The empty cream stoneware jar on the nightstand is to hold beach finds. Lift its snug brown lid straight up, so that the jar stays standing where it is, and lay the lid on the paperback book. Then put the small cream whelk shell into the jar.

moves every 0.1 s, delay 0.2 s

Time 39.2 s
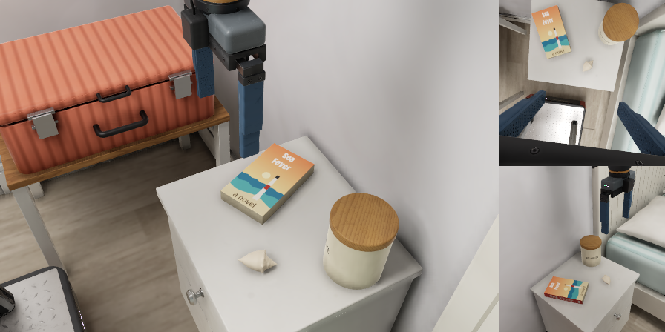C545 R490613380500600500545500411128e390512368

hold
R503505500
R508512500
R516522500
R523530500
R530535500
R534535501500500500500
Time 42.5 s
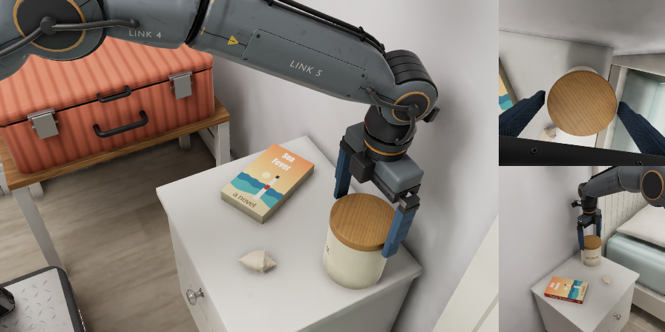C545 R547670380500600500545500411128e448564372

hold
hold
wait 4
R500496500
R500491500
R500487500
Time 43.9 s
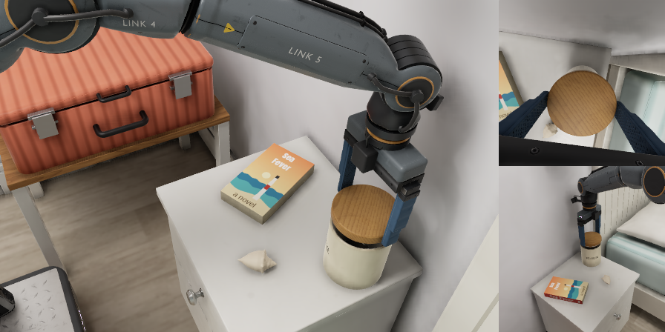C545 R547664380500600500545500411114e447562372

hold
hold
R494500507
R488500516
R481500525
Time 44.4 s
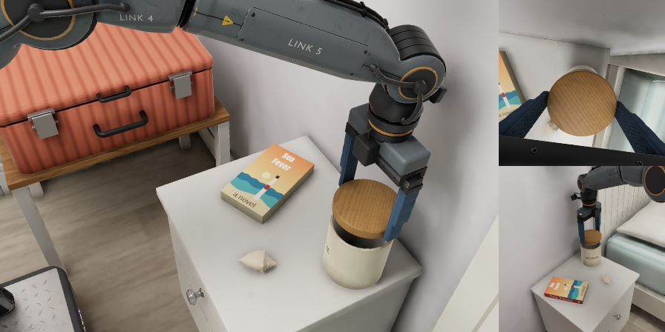C545 R547661381500600500545500411114e447561372

R474501532
R470502537
R469504539
R469506539
R469508539
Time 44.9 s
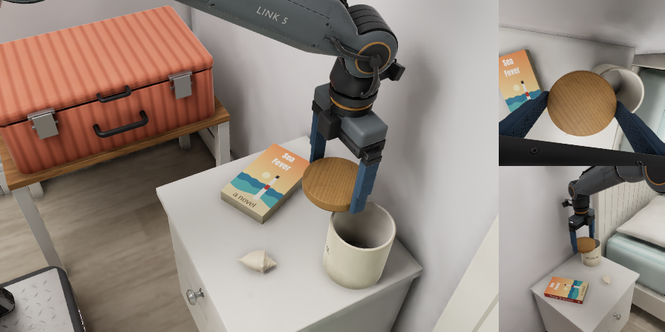C545 R535662397500600500545500411114e440551379

R469512539
R470515538
R472520535
R474526533
R478533528
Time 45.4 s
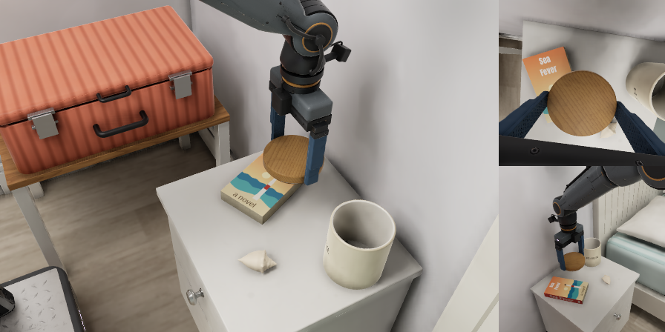C545 R518669418500600500545500411114e432545389

R483537521
R490535512
R495529506
R498520501
R499512500
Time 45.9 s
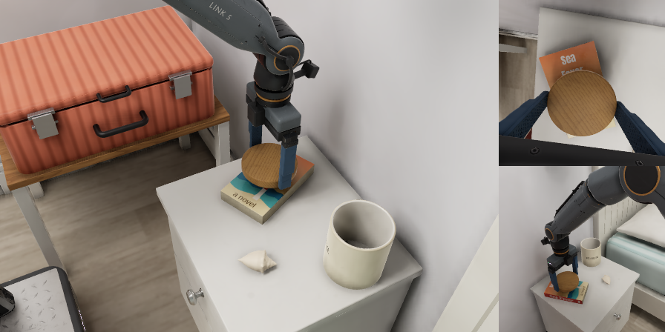C545 R510687430500600500545500411114e433550398

R500505500
hold
hold
R500500500500500500514
hold
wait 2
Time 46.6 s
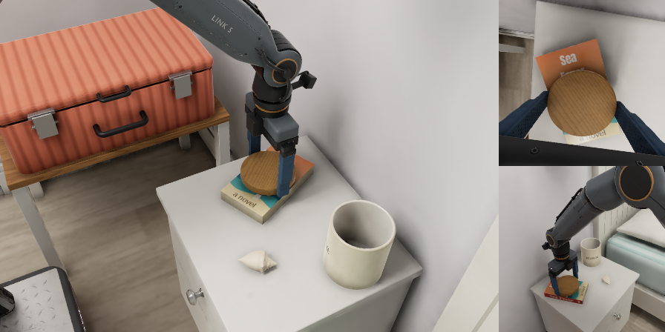C545 R509692430500600500545500411114e435553399

hold
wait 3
R500492500
R500484497500501500460
R499480485500506500460
R497484471500512500460
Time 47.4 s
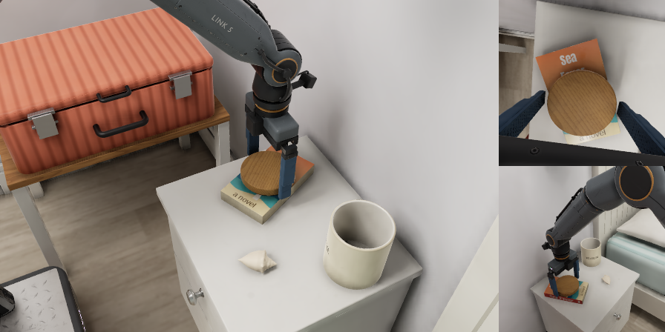C545 R509691430500600500545500411128e435553398

R496489460500515500460
R496494455500516500478
R496497452500515500500
R496498452499514500500
R495500451499515501500
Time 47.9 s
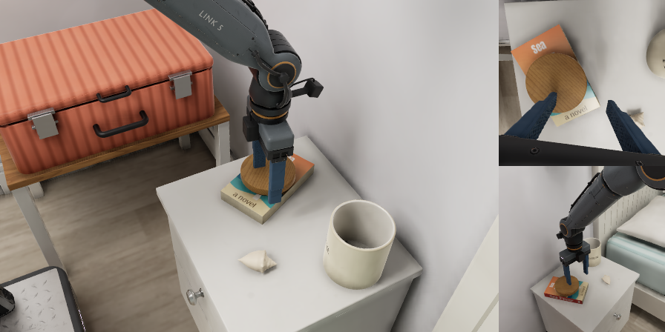C545 R507683414500600501525500403088e431544389

R496501453500515501500
R496504456500514500500
R496506460499513500500
R497508473499510500500
R498509484499507500500
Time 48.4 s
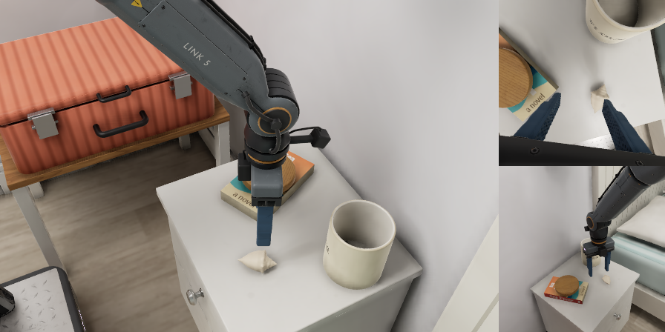C545 R505684388500600501497501400074e430539376

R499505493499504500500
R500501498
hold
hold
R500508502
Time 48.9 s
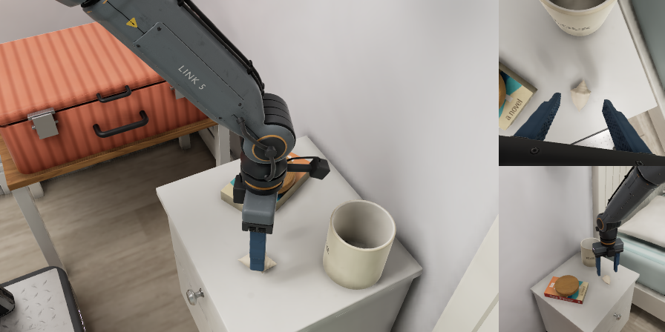C545 R504687379500600500486500401074e431540372

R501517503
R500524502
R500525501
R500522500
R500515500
